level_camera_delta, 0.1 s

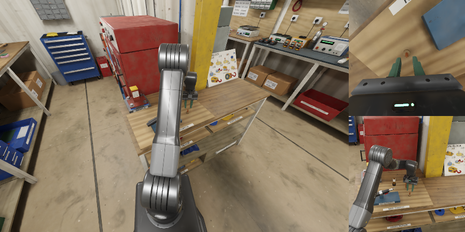R 102 595 734, -1 100 0, -100 -1 0, 29. Camera 1524, 0 69 73, 100 0 0

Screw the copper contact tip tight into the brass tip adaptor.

R500520500500500500500
